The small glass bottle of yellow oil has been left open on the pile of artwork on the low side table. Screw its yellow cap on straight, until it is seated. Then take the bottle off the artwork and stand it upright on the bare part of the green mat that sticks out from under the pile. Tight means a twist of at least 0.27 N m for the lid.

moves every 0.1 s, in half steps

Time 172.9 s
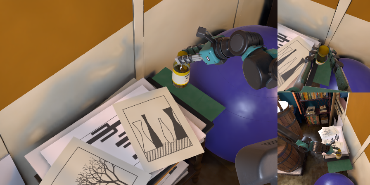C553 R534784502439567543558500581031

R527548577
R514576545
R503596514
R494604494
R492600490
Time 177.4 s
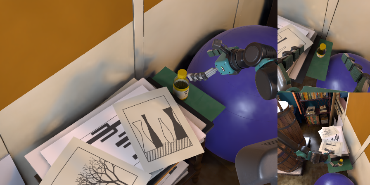C553 R547801503439566544559500581116

hold
hold
hold
hold
hold
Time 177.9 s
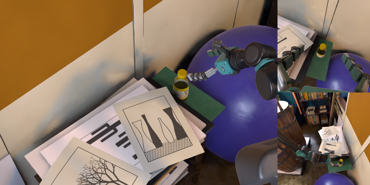C553 R547801503439566544559500581116

done
